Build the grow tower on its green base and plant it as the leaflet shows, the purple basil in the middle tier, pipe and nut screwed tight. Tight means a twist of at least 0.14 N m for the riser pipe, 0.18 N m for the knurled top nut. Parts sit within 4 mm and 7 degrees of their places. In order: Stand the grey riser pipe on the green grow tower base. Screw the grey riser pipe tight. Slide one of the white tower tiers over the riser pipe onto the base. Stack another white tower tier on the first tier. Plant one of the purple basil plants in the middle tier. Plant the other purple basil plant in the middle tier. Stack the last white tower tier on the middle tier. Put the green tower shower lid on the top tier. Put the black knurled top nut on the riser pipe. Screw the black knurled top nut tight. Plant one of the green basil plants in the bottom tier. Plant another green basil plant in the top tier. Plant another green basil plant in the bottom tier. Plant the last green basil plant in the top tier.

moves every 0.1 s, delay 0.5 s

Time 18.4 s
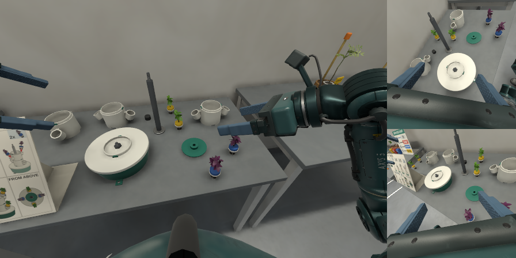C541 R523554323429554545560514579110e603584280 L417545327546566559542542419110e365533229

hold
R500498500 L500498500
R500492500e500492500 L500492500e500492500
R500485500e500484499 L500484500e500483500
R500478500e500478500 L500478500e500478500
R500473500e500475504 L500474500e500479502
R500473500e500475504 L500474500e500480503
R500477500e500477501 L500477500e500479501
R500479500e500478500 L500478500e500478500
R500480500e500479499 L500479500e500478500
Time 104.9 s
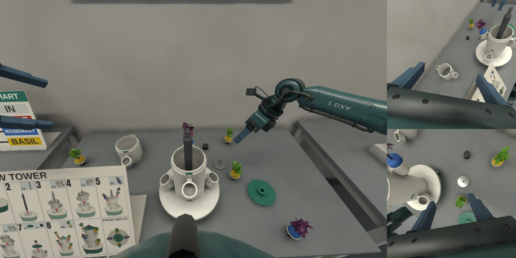C541 R547599350456590506555521581068e618544285 L417545327546566559542542419110e365533229

R534524472504482506500
R532523470504482506500
R531523467504482506500
R530524462505482506500
R529524460505483506500
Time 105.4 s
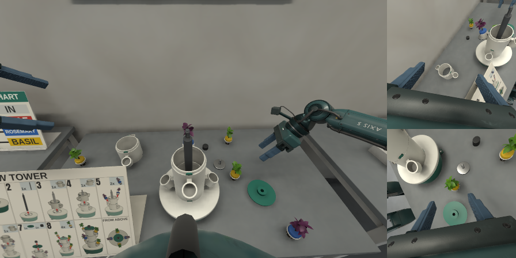C541 R566611340444583497524519595068e626549272 L417545327546566559542542419110e365533229

R528524457504483506500
R525523456504483506500
R524522455504483506500
R521520457503485505500
R517517463503488504500
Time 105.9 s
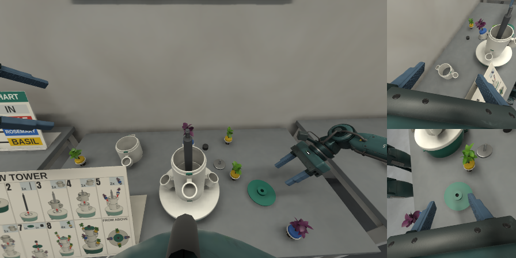C541 R582624322437576485491512599068e630550262 L417545327546566559542542419110e365533229

R511511475502492503500
R505505488
hold
hold
hold
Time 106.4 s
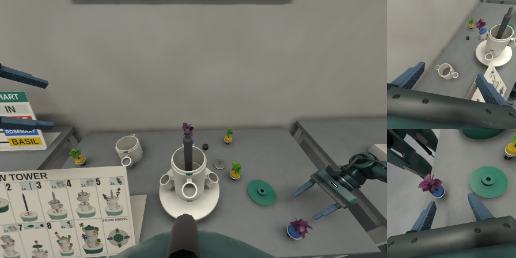C541 R595635300435571472463503593068e632550255 L417545327546566559542542419110e365533229

R489506495500499500500
R479511490
R472514487
R472514487
R476512489
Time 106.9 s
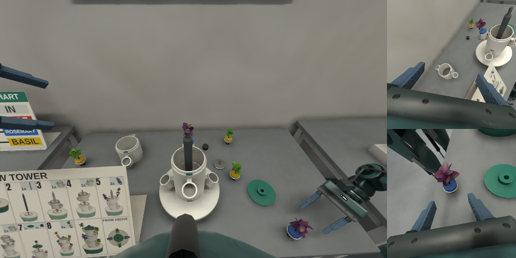C541 R597637295435570470459501591068e632549254 L417545327546566559542542419110e365533229

R483509492
R491505496
hold
hold
R500500500500500500460
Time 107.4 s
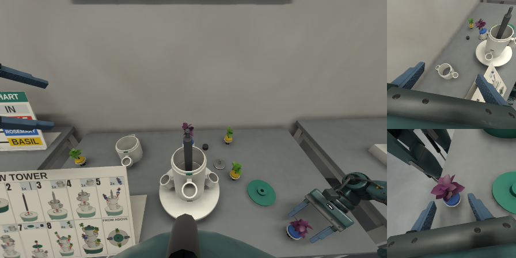C541 R584643289435570469458501591068e632551254 L417545327546566559542542419110e365533229

R500500500500500500460
R500500500500500500460
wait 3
R500500500500500500460
R500500500500500500460
R500500500500500500460
R500500500500500500461
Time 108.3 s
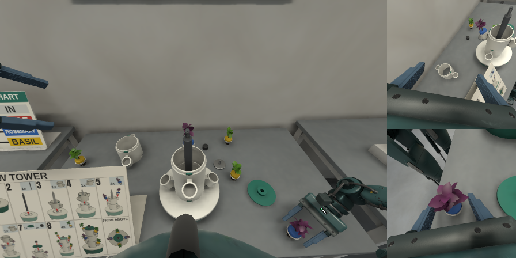C541 R582644288435570469458501591066e631552254 L417545327546566559542542419110e365533229

hold
hold
R499486501
R497471502
R488461509502498500500
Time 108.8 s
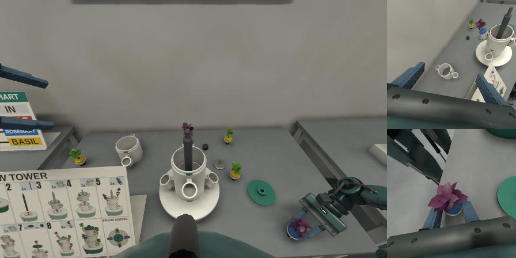C541 R582644288435570469458501591038e631552254 L417545327546566559542542419110e365533229

R477461515504496500500
R466465521506495500500
R460472523506494499500
R456474522507493499500e495504521
R455474519507493499500
R454474515507494500500
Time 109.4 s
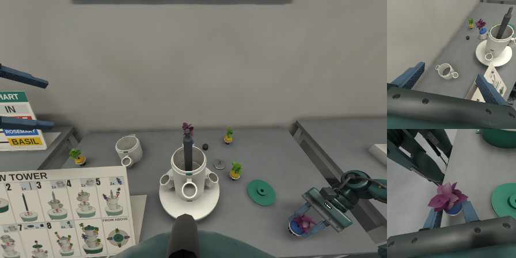C541 R578632291436571469456499590037e633546251 L417545327546566559542542419110e365533229

R453474511507494500500
R453473507507494499500
R452472503507494499500
R452473499507494499500
R452473497507494500500
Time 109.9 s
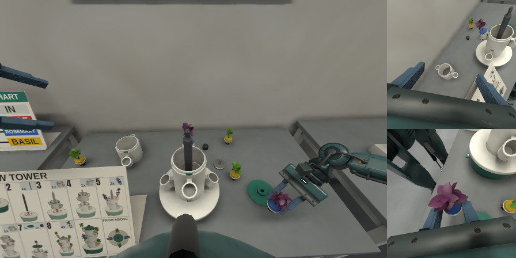C541 R557618301441576471446490583037e630549261 L417545327546566559542542419110e365533229

R453473493507494500500
R453473490506494499500e477496536
R454473487506494499500
R455474486506494500500
R455474484506494500500
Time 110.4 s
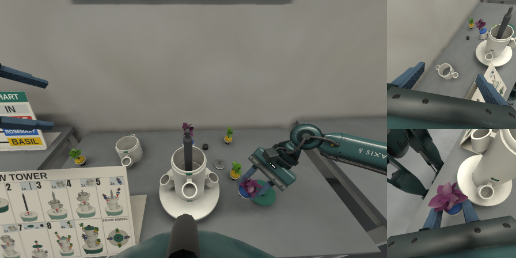C541 R533604303446581475437481575037e623551276 L417545327546566559542542419110e365533229

R458478484505495500500
R468493492504496500500
R479507499503497500500
R490510502
hold
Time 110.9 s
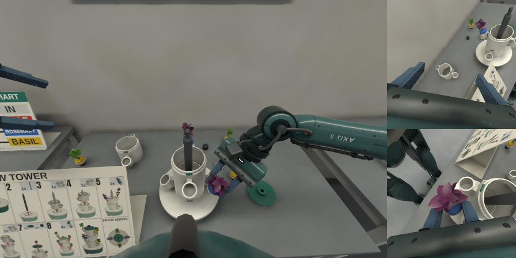C541 R508590298450584479429473565037e608549295 L417545327546566559542542419110e365533229

hold
hold
hold
R501503502500501499500
R501506504501501498500
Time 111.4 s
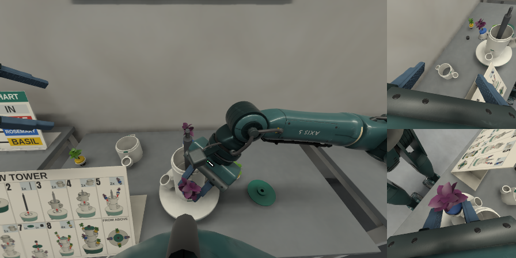C541 R496588295451585481425470560037e598549302 L417545327546566559542542419110e365533229

R500510505501501498500
R499512506
R500514507
R500513506
R500511505
R500508504
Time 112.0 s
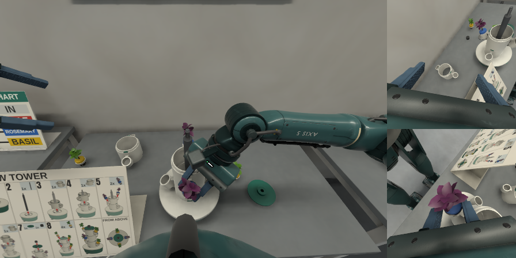C541 R496590296452586483426471560037e598550303 L417545327546566559542542419110e365533229

R500504502
hold
hold
R500502501500500499521
hold
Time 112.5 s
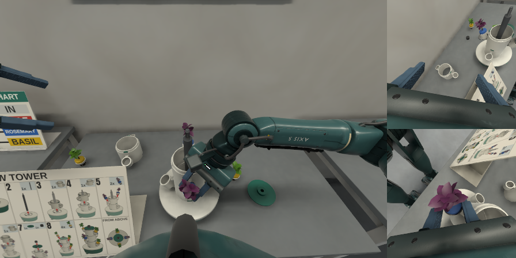C541 R496596299453586483426471561037e597553302 L417545327546566559542542419110e365533229

hold
R500500500
R501498500
R507487502
R513476504
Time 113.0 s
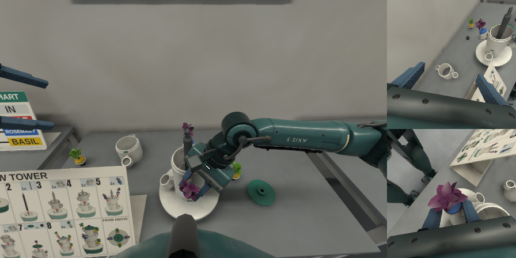C541 R496597299453586482426471560049e597553302 L417545327546566559542542419110e365533229

R519467506e516480493
R522464507499501501500e520479489
R525468509498507501500
R528474511496513502500
R530479511495516503500
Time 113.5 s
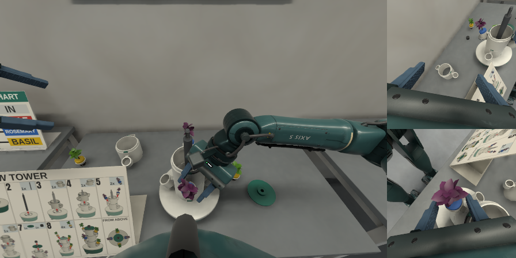C541 R499592300453587483426472560058e600551301 L417545327546566559542542419110e365533229

R530481511495517503500
R529483511495518503500
R529483511494518503500
R529483511494518503500
R530483511495518503500
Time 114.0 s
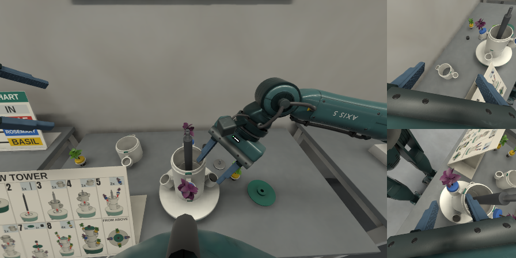C541 R513577305448584487437473573058e613543291 L418545327546566559541542419110e365533229

R530482512495518503500
R530483512494518503500
R530483512494518503500
R530483511495517503500
R530482511495518503500
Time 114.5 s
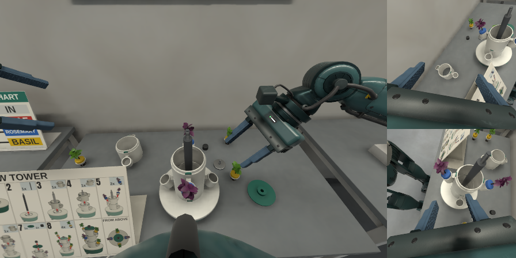C541 R528568311441581497466478591058e624540276 L417545327546566559542542419110e365533229

R530483512495518503500
R531483512495518503500
R531483511495517503500
R530483511495518503500
R530483512495517503500
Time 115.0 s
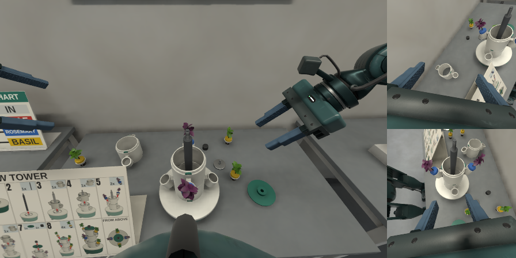C541 R544559317438578509498487599058e631538262 L417545327546566559542542419110e365533229

R526486510495515503500
R521489508496512502500
R512493504498507501500
hold
hold
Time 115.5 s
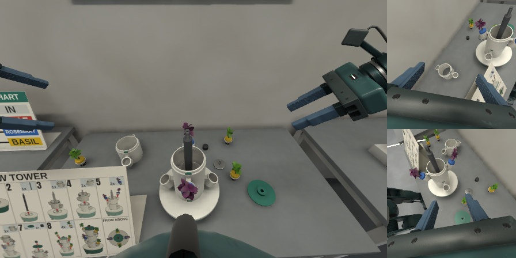C541 R560550323439576523531496595058e633536253 L417545327546566559542542419110e365533229

R499501500500500500500
hold
R500500500 B497502494
B493507482
B488513468
B484518457
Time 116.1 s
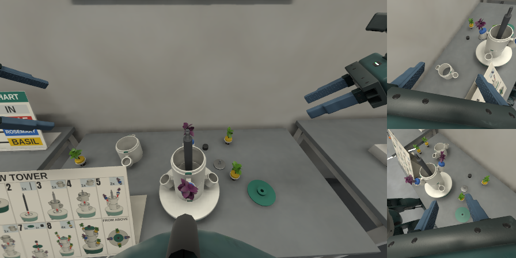C541 R566547325440575527541500591058e633536251 L417545327546566559542542419110e365533229

B480522446
B477526437
R500500500 B475529430
B473532424
B472533421
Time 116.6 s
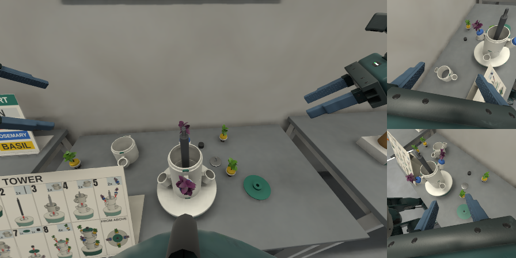C541 R566547325440575527541501591058e633536251 L417545327546566559541542419110e365533229

B472533421
B472532422
B474530427
B476528432
B479525441
